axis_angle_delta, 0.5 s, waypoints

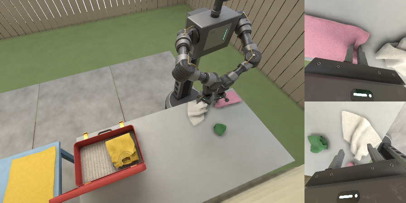R 445 -289 153, 0 0 -100, -93 -37 0, 70. L 417 -81 17, 1 5 -100, -21 -98 -5, 13. Base. Camera 855 -908 1146, -52 24 -82, 46 89 -3

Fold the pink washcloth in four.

right position: 0.0 0.0 -0.1; rotation: 0.76 -0.37 0.53 0.3
left position: 0.2 0.8 -0.2; rotation: 0.32 0.74 -0.59 0.5; gripper: 0.6
base: 0.0 0.0 0.1
